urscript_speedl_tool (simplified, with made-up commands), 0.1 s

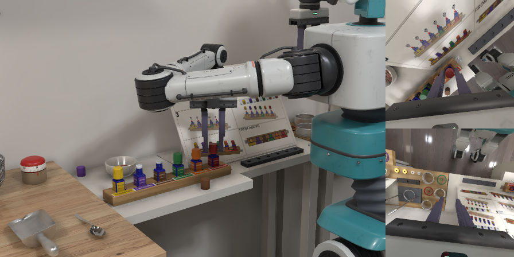R 364 292 1693, 0 100 0, -84 0 -55, 38. L 50 483 1417, 0 100 0, 100 0 -1, 31. Base. Camera 554, -1 29 96, 100 2 0

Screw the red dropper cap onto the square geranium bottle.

right: speedl(in_tool([0.000, 0.000, 0.000, 0.00, 0.00, 0.00]), a=5)
right: rq_move(179)
left: speedl(in_tool([0.005, -0.003, -0.004, 0.00, 0.00, -2.05]), a=5)
left: rq_move(193)
set_base([0.000, 0.000, 0.00])
